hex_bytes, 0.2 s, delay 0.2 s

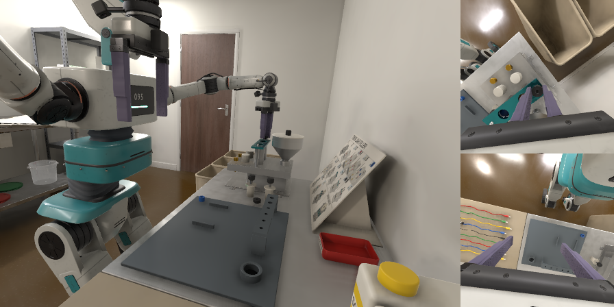R -177 47 511, 0 100 0, 23 0 97, 128. L 180 182 1143, 0 100 0, 73 0 68, 28. Base. Camera 394, 1 24 97, 100 -6 0

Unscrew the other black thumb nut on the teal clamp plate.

80080080080080080000080080080080080186BAF7800800800
